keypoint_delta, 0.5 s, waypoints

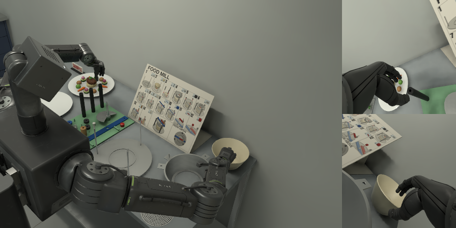R 279 973 974, 22 87 44, 39 -49 78, 40, tips 13 13 105, 20 65 105, 5 65 105, -8 34 56, -18 33 50. L -323 862 1427, 0 100 0, -28 0 -96, 39, tips 13 -14 105, 18 -65 105, 3 -66 105, -10 -66 102, -23 -68 92. Base. Camera 1063, 3 60 80, 100 -5 0

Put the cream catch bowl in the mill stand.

R507534511497501498500496505t500500500i500500500m500500500r500500501l500500500 L500500500502500505499500496t500500500i500499501m500500501r500500500l500500500 B500500500
